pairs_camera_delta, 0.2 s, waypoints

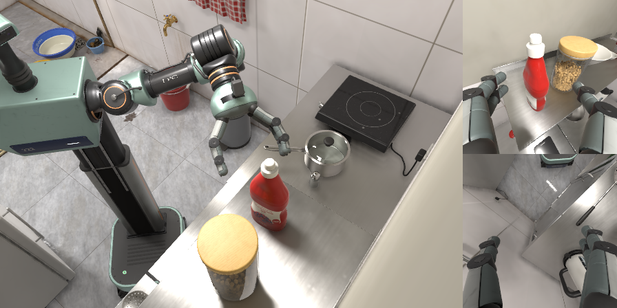R -709 528 987, 7 57 82, 99 -13 1, 126, tips 0 -75 146, 12 74 147, -12 74 147. L 41 7 715, 33 93 -16, -94 31 -13, 106, tips 0 62 145, 12 -61 147, -12 -60 147. Camera 2272, -7 -57 -82

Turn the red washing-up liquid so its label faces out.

R: position x=+0 y=+0 z=+0 rotation rx=-0.1 ry=+0.1 rz=+0.0 | L: position x=-11 y=+4 z=+4 rotation rx=-0.5 ry=-6.1 rz=-7.9 grip=+1 thumb thumb_x=+0 thumb_y=-1 thumb_z=+0 index index_x=+0 index_y=+0 index_z=+0 middle middle_x=+0 middle_y=+0 middle_z=+0
